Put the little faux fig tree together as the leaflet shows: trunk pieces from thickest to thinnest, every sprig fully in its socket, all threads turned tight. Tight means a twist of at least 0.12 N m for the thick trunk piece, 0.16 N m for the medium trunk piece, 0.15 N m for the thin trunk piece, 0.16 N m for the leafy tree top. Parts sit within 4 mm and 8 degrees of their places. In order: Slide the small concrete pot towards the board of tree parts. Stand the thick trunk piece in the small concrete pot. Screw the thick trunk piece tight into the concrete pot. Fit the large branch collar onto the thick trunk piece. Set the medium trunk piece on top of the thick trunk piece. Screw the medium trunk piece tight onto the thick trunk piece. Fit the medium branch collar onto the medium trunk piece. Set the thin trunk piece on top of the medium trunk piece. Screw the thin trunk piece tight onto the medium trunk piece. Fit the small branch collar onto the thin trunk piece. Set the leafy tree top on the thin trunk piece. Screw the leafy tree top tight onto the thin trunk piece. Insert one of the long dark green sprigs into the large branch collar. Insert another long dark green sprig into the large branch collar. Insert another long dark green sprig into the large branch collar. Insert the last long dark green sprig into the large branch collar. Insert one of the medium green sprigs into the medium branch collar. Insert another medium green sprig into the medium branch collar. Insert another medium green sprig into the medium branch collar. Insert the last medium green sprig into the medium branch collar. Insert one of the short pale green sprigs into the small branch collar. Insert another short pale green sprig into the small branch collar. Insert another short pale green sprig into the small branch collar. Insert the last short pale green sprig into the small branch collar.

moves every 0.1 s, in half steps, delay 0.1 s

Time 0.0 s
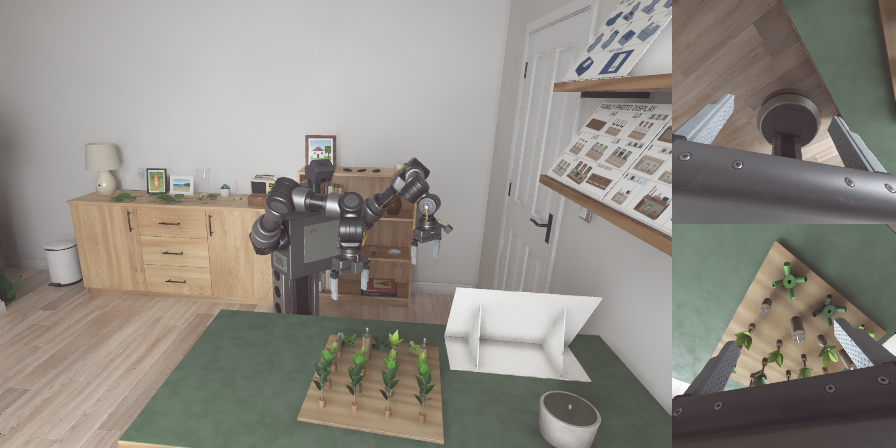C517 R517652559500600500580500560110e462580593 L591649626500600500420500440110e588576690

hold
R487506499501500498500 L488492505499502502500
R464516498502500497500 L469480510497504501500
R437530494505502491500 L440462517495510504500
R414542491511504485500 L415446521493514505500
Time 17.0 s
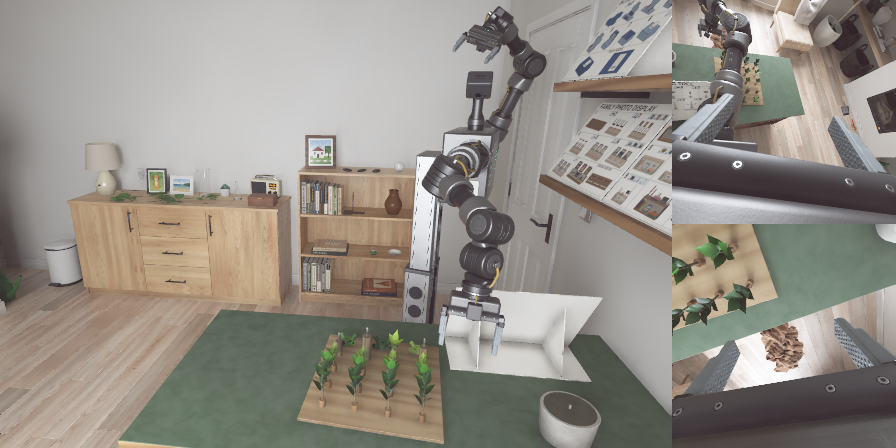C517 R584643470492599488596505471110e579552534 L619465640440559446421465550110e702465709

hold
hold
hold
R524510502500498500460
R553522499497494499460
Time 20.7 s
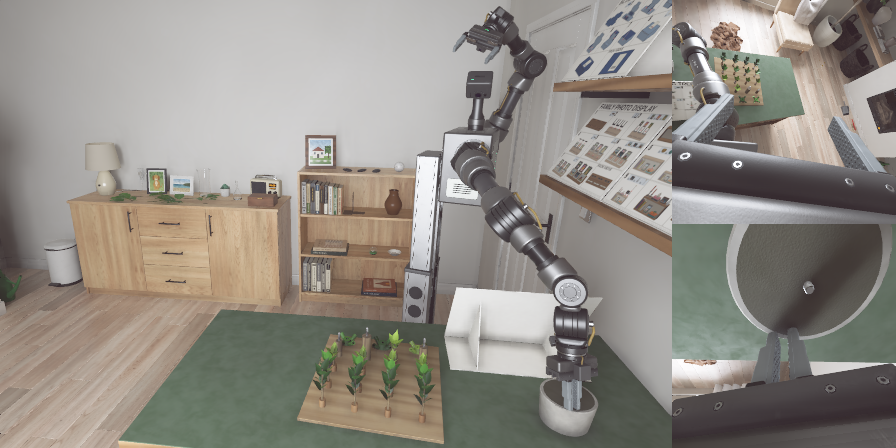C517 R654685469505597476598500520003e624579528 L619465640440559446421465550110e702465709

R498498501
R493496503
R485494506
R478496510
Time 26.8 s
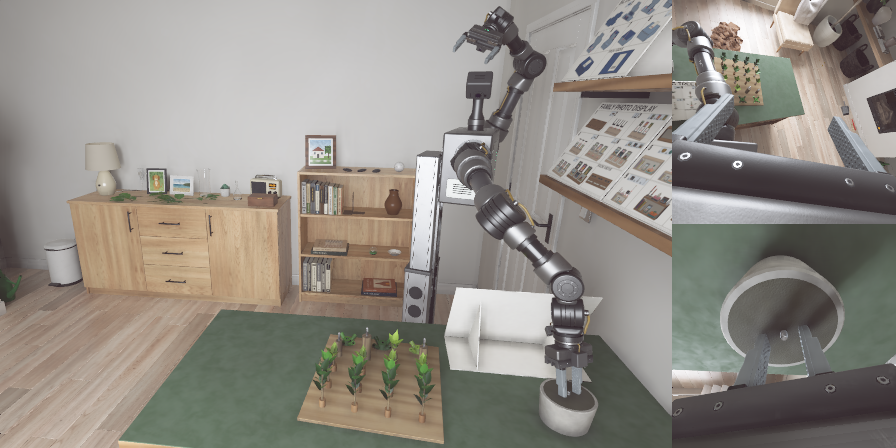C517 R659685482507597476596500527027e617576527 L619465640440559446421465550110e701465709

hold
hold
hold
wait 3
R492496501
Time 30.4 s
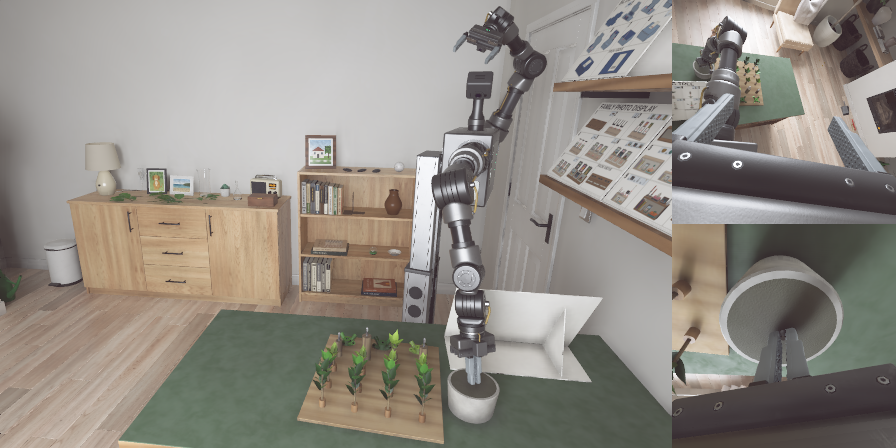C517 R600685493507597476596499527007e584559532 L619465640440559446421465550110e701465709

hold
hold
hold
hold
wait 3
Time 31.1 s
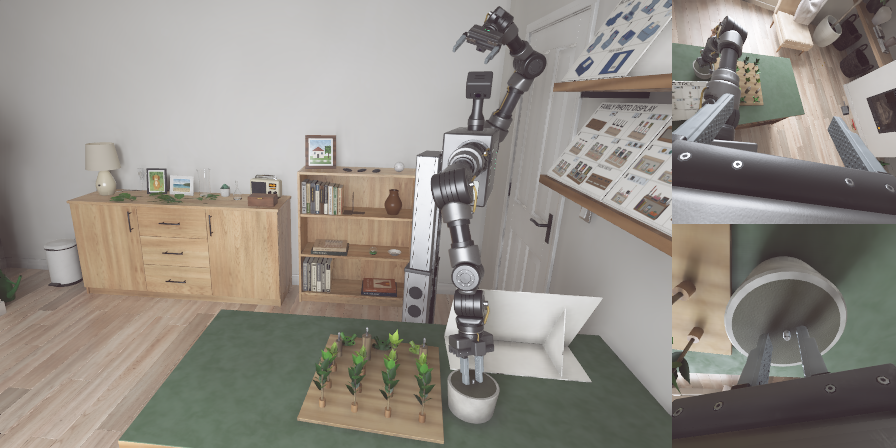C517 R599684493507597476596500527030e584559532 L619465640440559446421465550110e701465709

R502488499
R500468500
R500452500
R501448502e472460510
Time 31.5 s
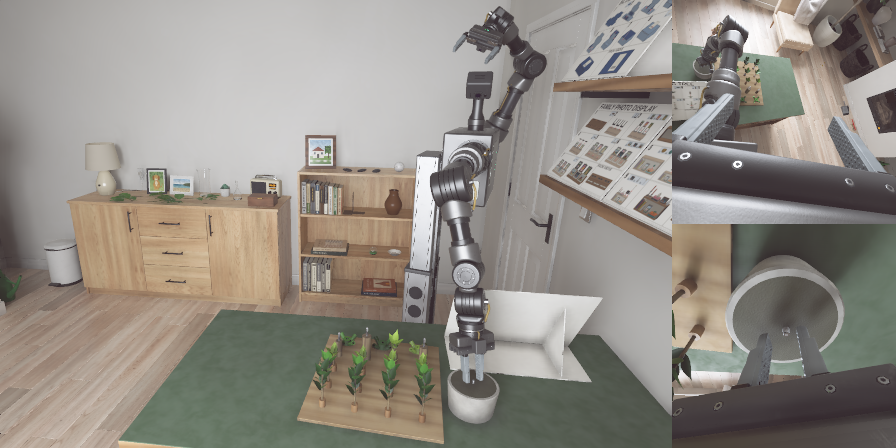C517 R599682493506597476596500527030e583556532 L619465640440559446421465550110e701465709

R493448509500492500522e465462515
R478448521499476503500e465454520
R455458540498456505500e462444525
R429474563496438508500
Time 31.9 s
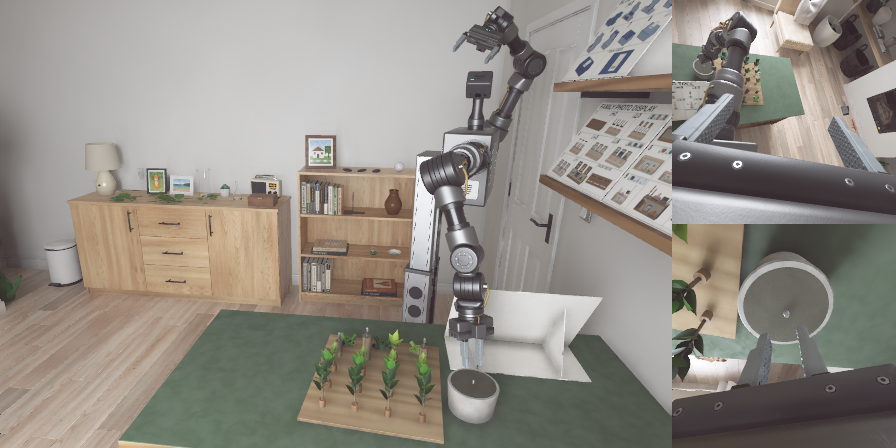C517 R597671495508597476594501533031e576547535 L619465640440559446421465550110e702465709

R413486577496428508500
R404492585496426508500
R402496586498424507500
R402496581500424506500
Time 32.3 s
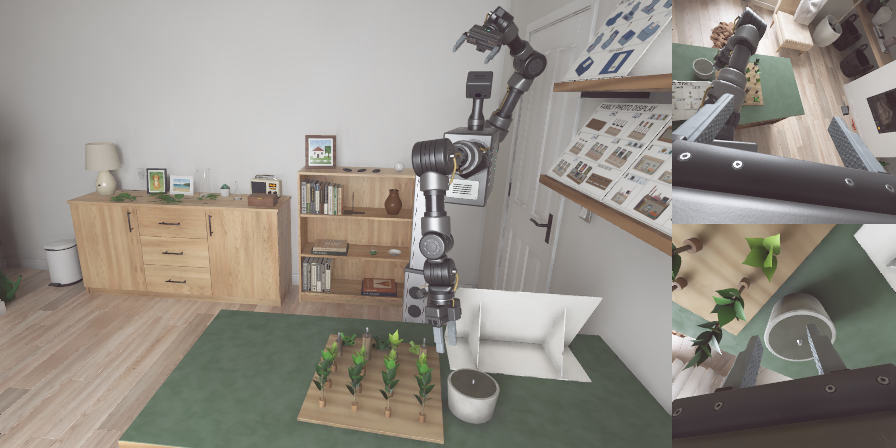C517 R581667509513597478568507573052e571538539 L619465641440559446421465550110e702465709

R402496579501424508500
R401494578502424512500e513520489
R401496573503424514500e531542475
R407498567505426513500e531560475
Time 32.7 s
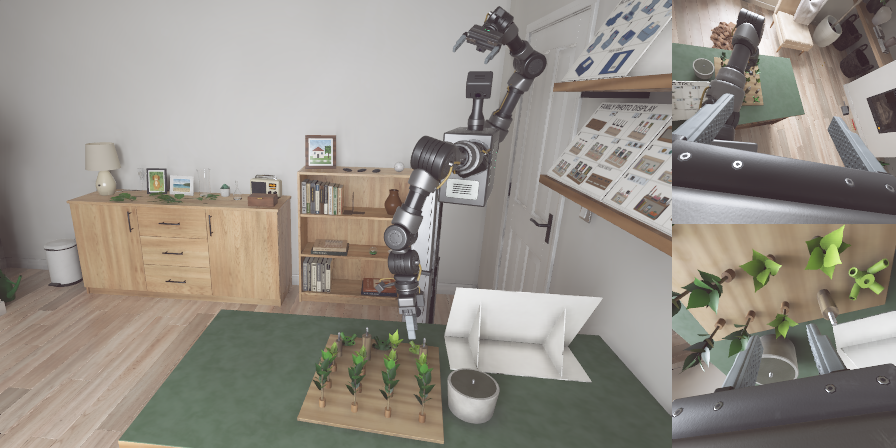C517 R560666526516598487520509598052e572539539 L619465640440559446421465550110e702465709

R413504564506426515500e527568481
R413510560504424516500e514576491
R416524555502428516500
R426542547500434517500
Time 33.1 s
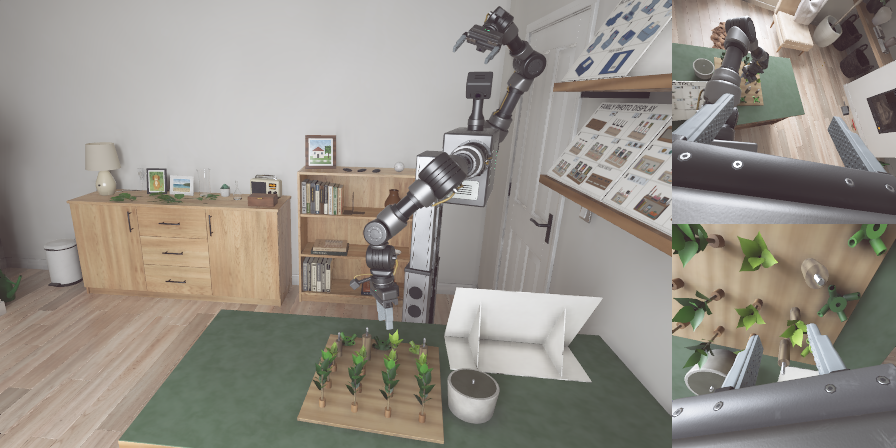C517 R542667539509600498466506594052e577553535 L619465640440559446421465550110e701465709

R446554533500446513500e484564514
R468552518499464509500e484546514
R484538508500482506500
hold
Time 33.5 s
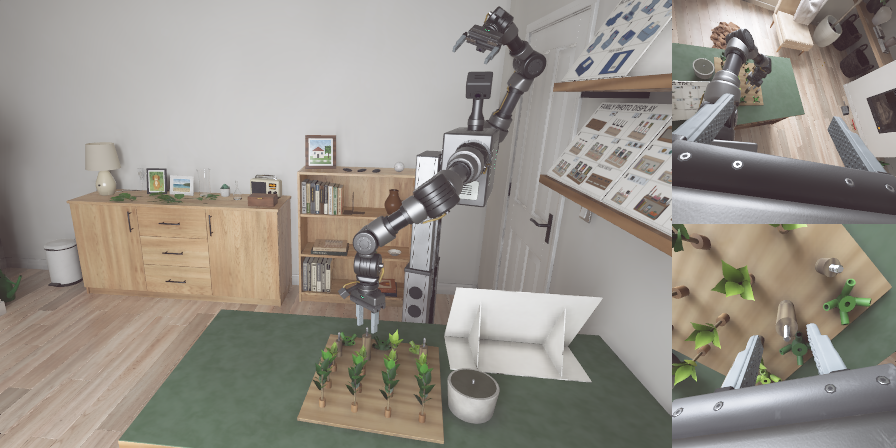C517 R530676546501600500433501574052e574566537 L619465640440559446421465550110e701465709

R500504500
hold
hold
R503528501
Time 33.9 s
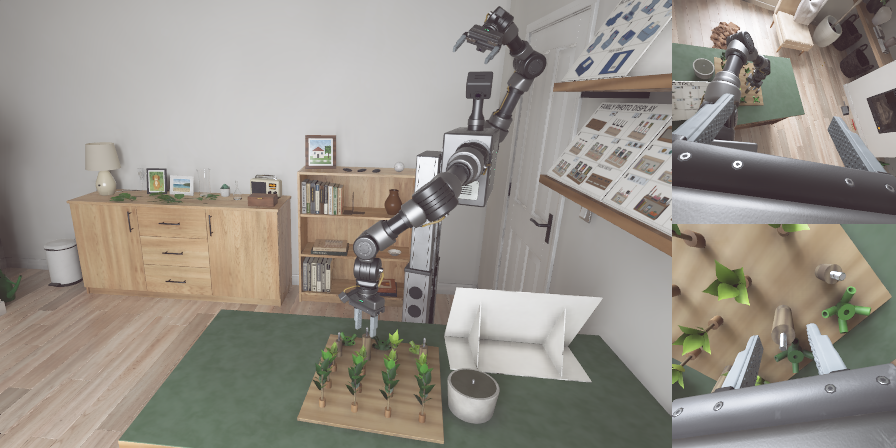C517 R530679547500600500431500573052e574568538 L619465640440559446421465550110e701465709

R505556502
R508568504
R504556500
R503536501
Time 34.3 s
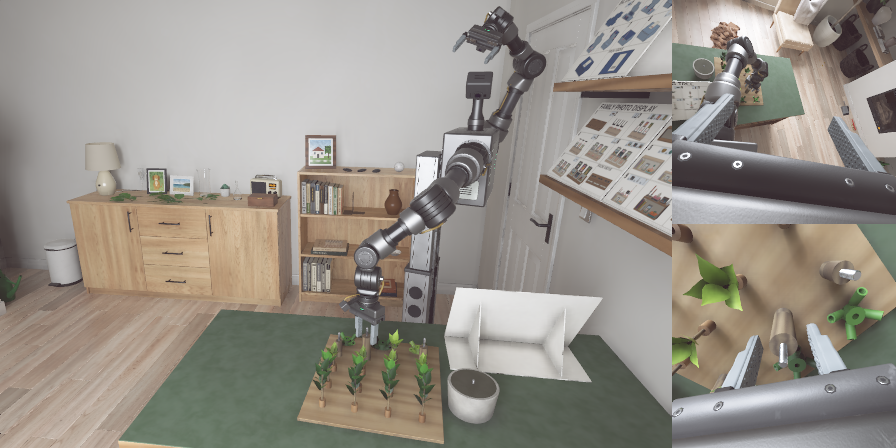C517 R530688547500600500431500573052e573574540 L619465641440559446421465550110e701465709

R501516502
hold
hold
R500498500498498501460
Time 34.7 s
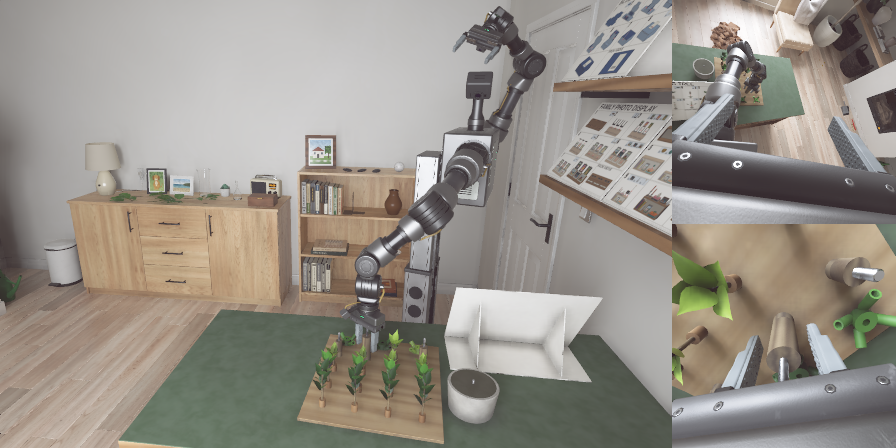C517 R531693547500600500431500573052e573578541 L619465640440559446421465550110e701465709

R500498500500498500460
R500500500500500500460
R500500500500500500463
hold
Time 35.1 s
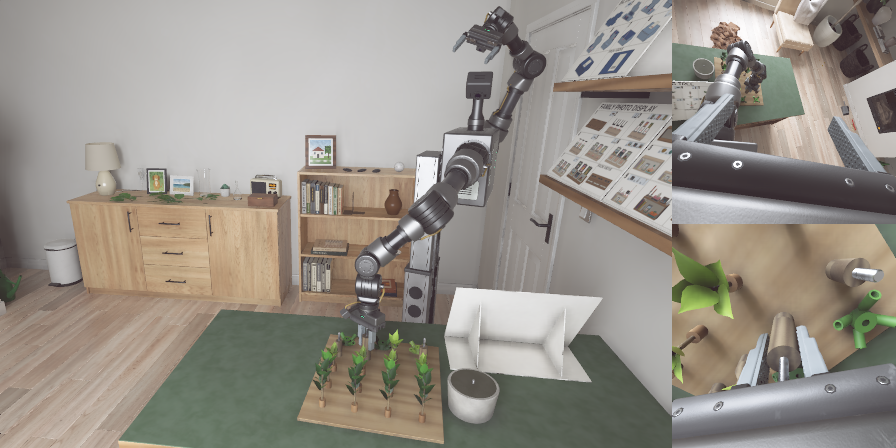C517 R531693547500600500431500572029e573578541 L619465640440559446421465550110e701465709

hold
hold
hold
R500478500
R502454499500498500500
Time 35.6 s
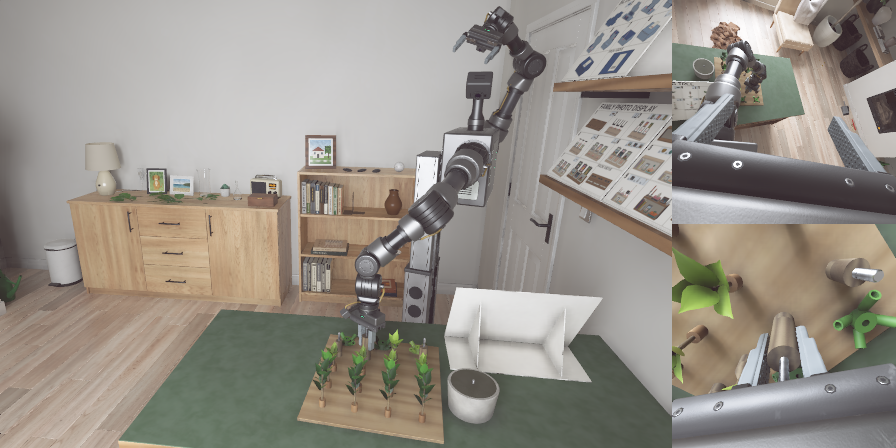C517 R531693547500600500431500572029e573578541 L619465640440559446421465550110e701465709

R503426497503486501500
R511414489505470502500
R521406477508448505500
R534408466512430508500
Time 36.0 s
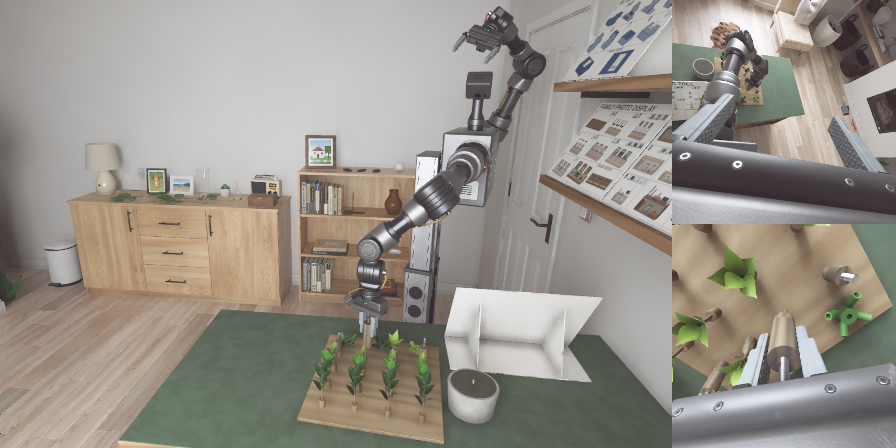C517 R532678545498600501421498561029e575566537 L619465640440559446421465550110e701465709

R545420455512422510500
R553434448511420513500
R562446443509420514500
R572456437507418512500
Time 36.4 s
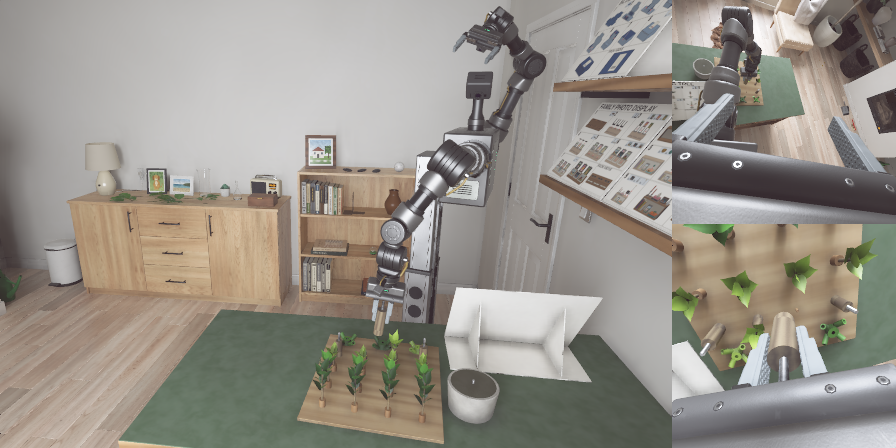C517 R541662536488599505401487510029e582542533 L619465640440559446421465550110e701465709

R582468433503418509500
R592478427500418506500
R602486424501418502500
R604494423501420497500
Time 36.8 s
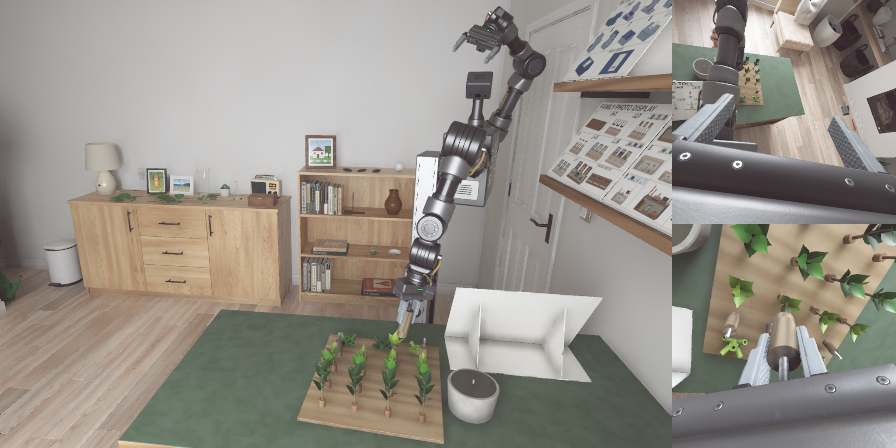C517 R559656522481598497413482454029e589528533 L619465640440559446421465550110e701465709

R607502422502420493500
R609508425505418490500
R606512430508418488500
R600516437513420489500
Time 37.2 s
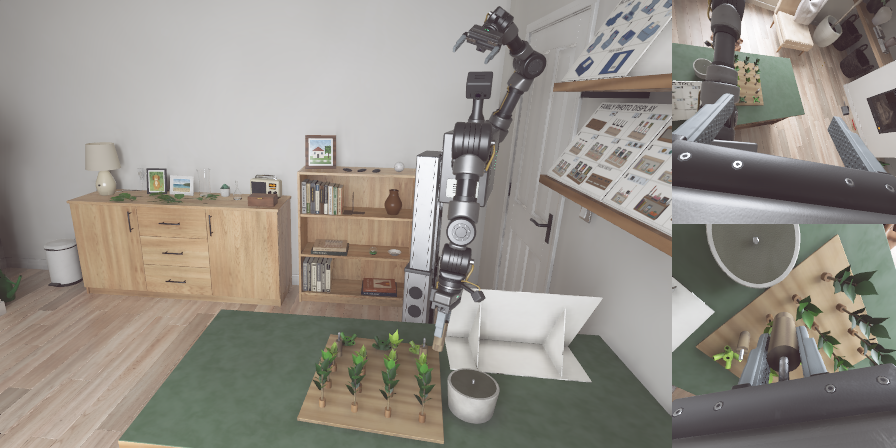C517 R581657506489599491452487413029e593527532 L619465640440559446421465550110e701465709

R588524444513424489500
R572534454514430491500
R548538469511446494500
R525536482506464498500
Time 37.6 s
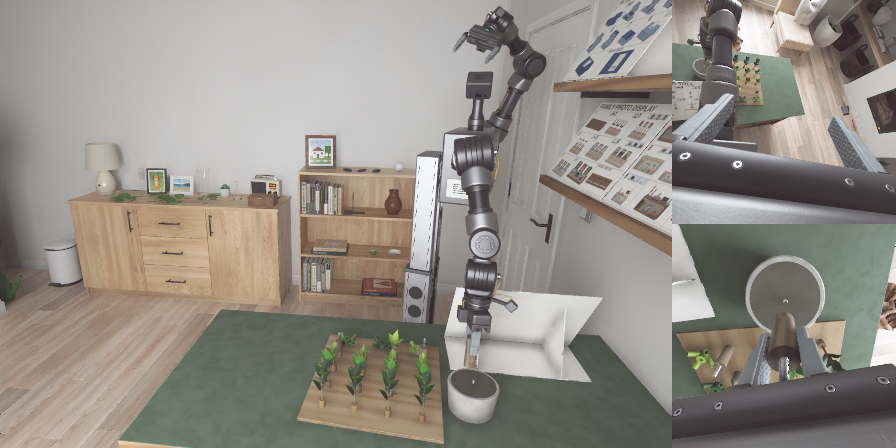C517 R598663495499600498501498400029e595536529 L619465640440559446421465550110e701465709

R509524495502482499500
R502508499
hold
hold
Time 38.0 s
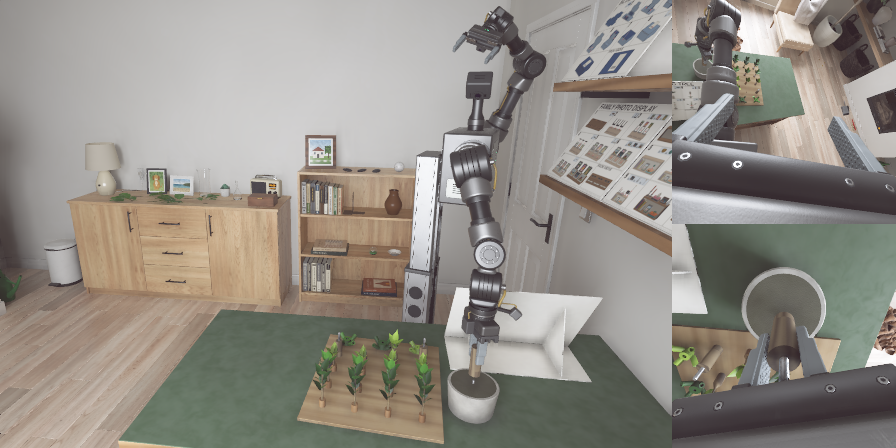C517 R599667494500600500513500401029e594543528 L619465640440559446421465550110e701465709

hold
hold
R502504499
R503508501
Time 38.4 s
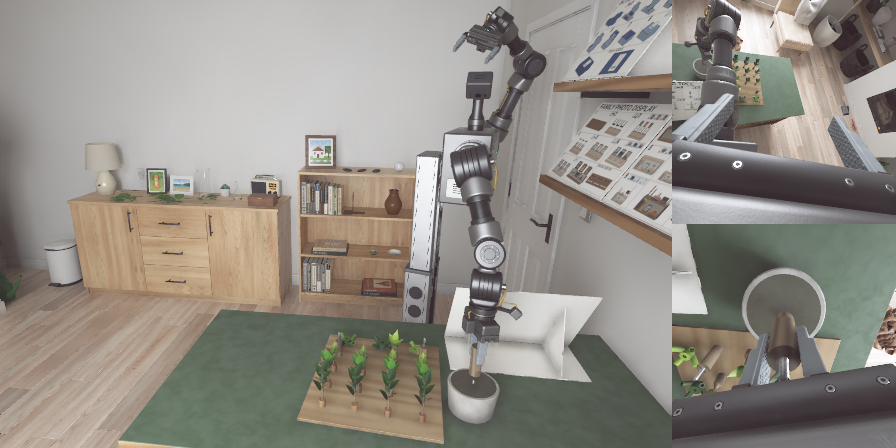C517 R600667494500600500512500401029e594543528 L619465640440559446421465550110e701465709

R501516502
R501522502
R501520502
R500512500
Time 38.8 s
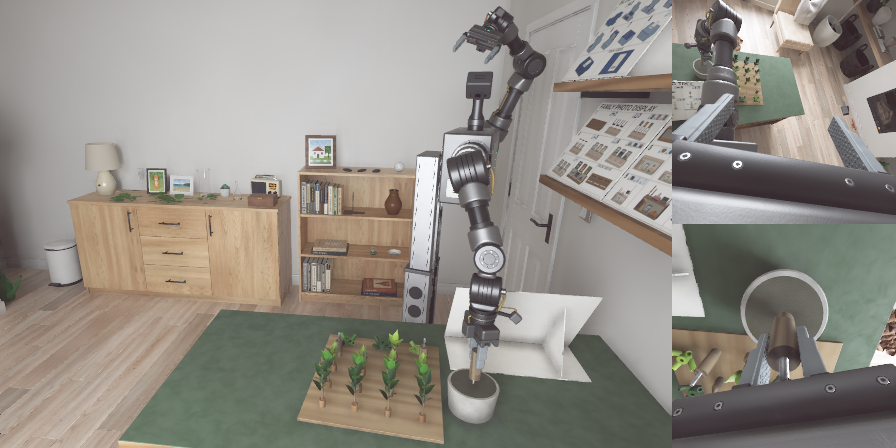C517 R600671494500600500512500401029e592547529 L619465640440559446421465550110e701465709

R500506500
R500504500
R500504500
R501506502
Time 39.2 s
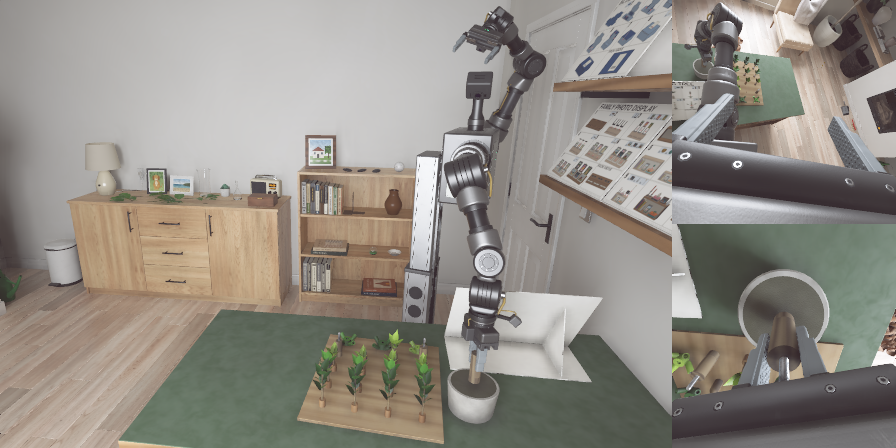C517 R600672494500600500512500401029e591549529 L619465640440559446421465550110e701465709

hold
R500502500
hold
hold
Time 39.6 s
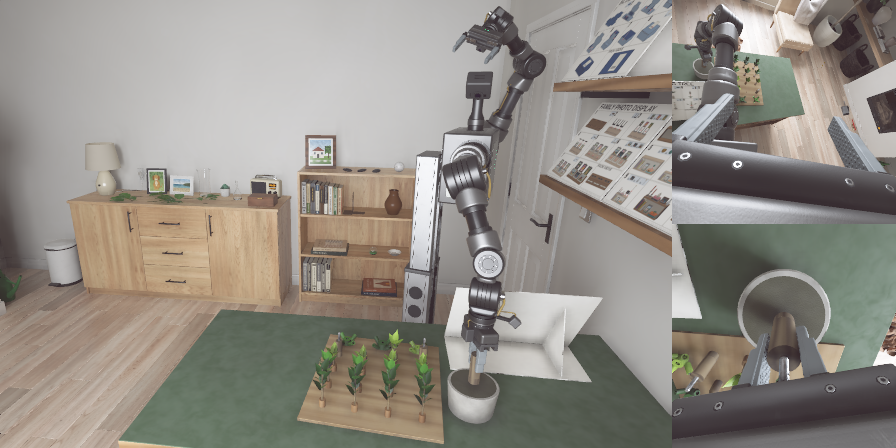C517 R600673494500600500512500401029e590550529 L619465640440559446421465550110e701465709

hold
hold
R500500500500546500500
R500502500500592500500
R500504500500618500500
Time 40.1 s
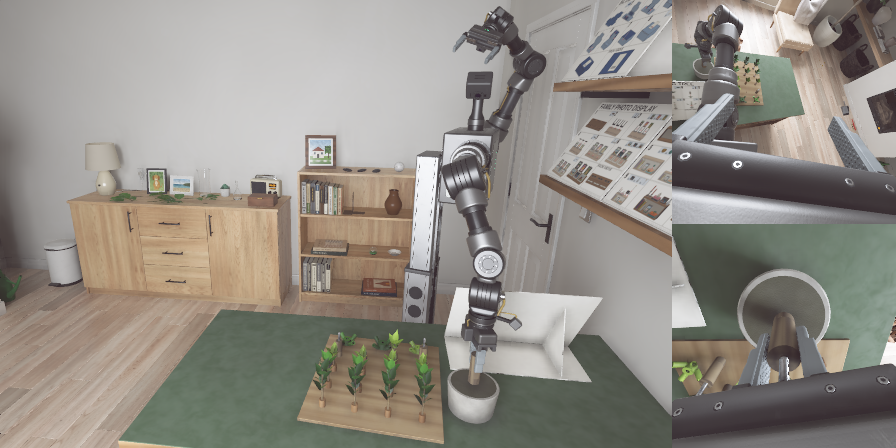C517 R600673494500600500492500400029e590551529 L619465640440559446421465550110e701465709

R502502499500618500500
R502502499500618500500
R502502499500618500500
R502502499500620500500
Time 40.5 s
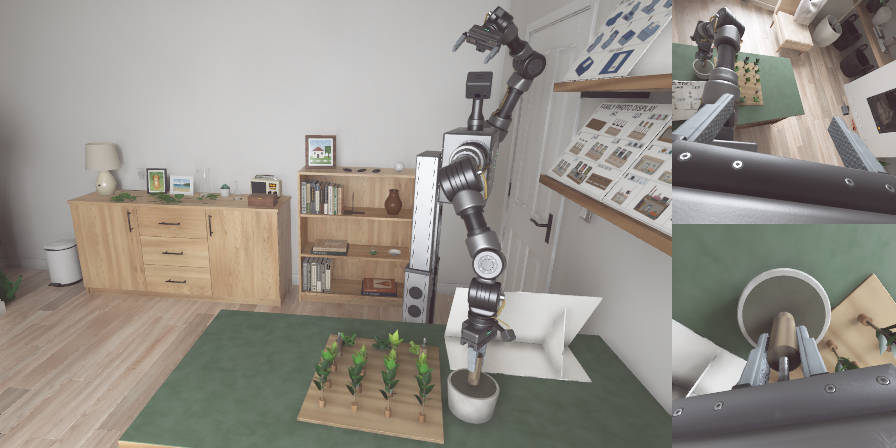C517 R600673494500600500421500439029e588552530 L619465641440559446421465550110e701465709

R502502499500620500500
R502502499500618500500
R502502499500620500500
R502502499500620500500
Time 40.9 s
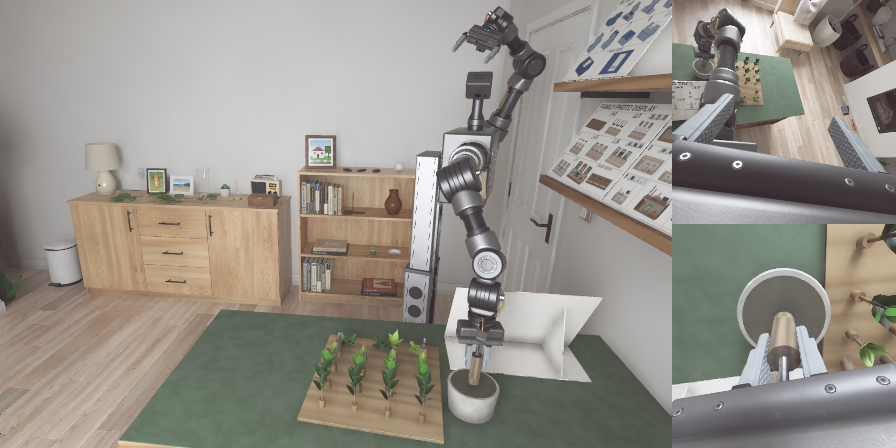C517 R600673494500600500402500519029e588553530 L619465641440559446421465550110e701465709

R502502499500620500500
R502502499500620500500
R502502499500620500500
R502502499500618500500
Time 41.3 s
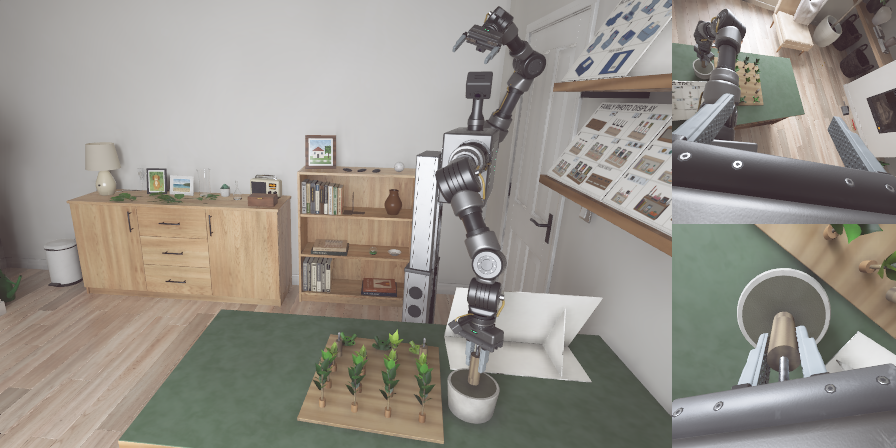C517 R600673494500600500450500586029e587553530 L619465641440559446421465550110e701465709

R502502499500620500500
R502502499500620500500
R502502499500620500500
R502502499500618500500
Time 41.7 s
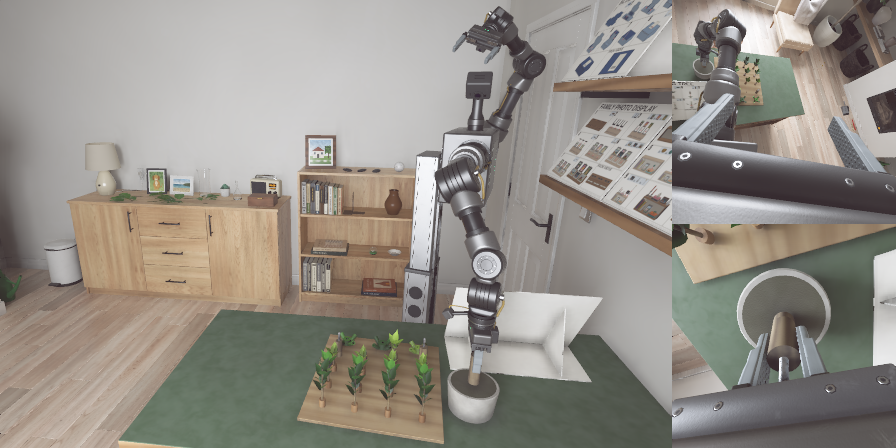C517 R600673494500600500532500595029e587553530 L619465641440559446421465550110e701465709

R502502499500618500500
R502502499500618500500
R502502499500618500500
R502502499500620500500
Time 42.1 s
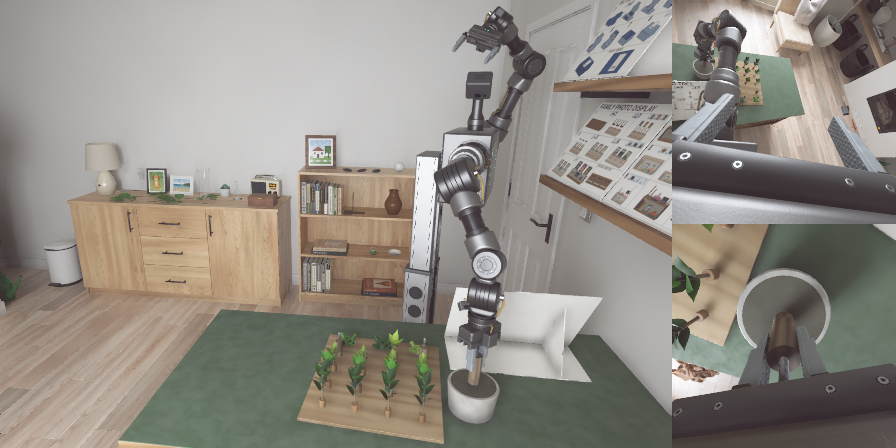C517 R600673494500600500592500540029e586553530 L619465641440559446421465550110e701465709

R502502499500612500500
R502502499500574500500
hold
hold
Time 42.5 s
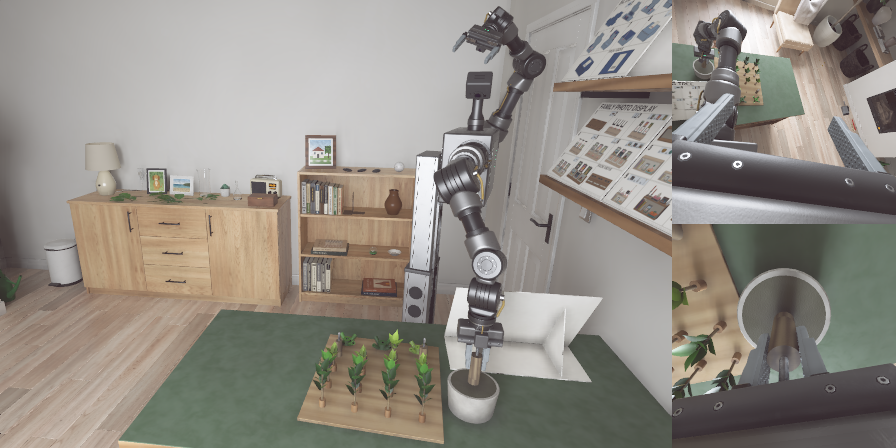C517 R600673494500600500597500477029e586554531 L619465641440559446421465550110e701465709

hold
R502502499500450500511
R502502499500402500500
R502502499500376500500
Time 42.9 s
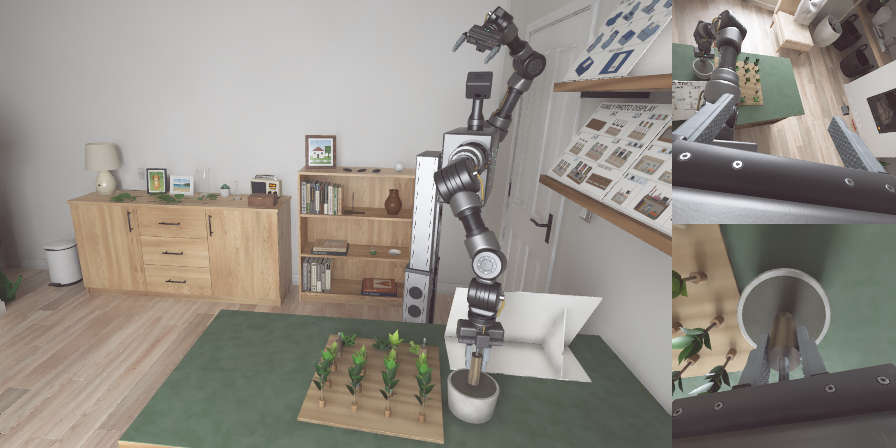C517 R600673494500600500600500498029e586554531 L619465641440559446421465550110e701465709

R500502500500374500500
R499500503500376500500
R501498502500376500500
R501498502500376500500
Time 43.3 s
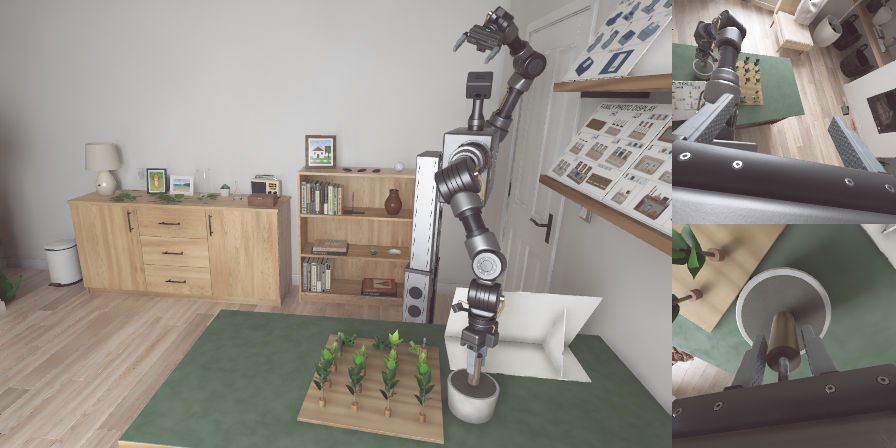C517 R600674494500600500565500576040e586554530 L619465640440559446421465550110e701465709

R500500500498376501500
R500500500498376501500
R500500500500376500500
R500500500501376502500
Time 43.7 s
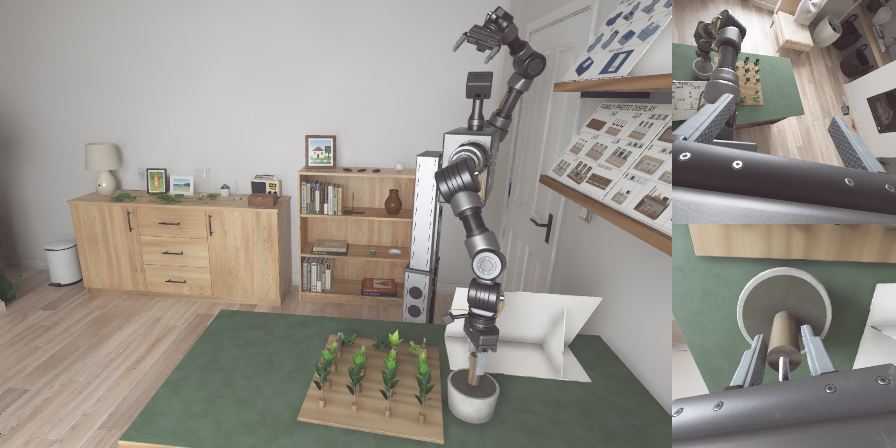C517 R600674494500600500483501599040e587553530 L619465640440559446421465550110e701465709

R501500502500376500500
R501498502500376500500
R500498500500376500500
R500500500500376500500
